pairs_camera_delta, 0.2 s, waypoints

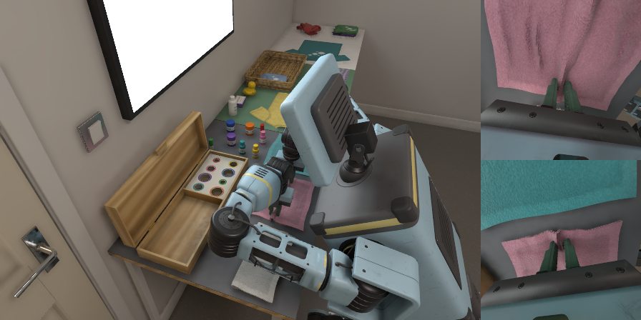R 195 77 1277, 1 77 64, 93 22 -28, 14. L 124 189 1146, 1 76 65, 94 22 -27, 14. Base. Camera 899, -2 -77 -64

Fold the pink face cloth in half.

R: position x=+0 y=+1 z=+1 rotation rx=-0.1 ry=+0.2 rz=-0.4 grip=-7 | L: position x=-1 y=+1 z=+1 rotation rx=-0.3 ry=+0.1 rz=+0.0 grip=-7
